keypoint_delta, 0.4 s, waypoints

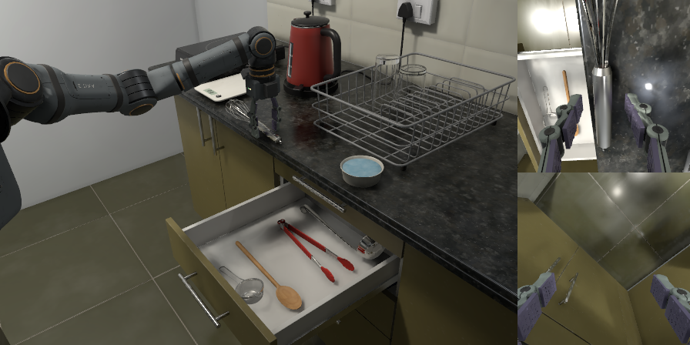R 13 585 203, 0 100 0, 19 0 98, 106. L -17 526 1077, 0 100 0, 85 0 52, 52. Camera 837, -4 53 85, 100 7 0

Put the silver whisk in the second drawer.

R500500500 L501500500464500479533500520
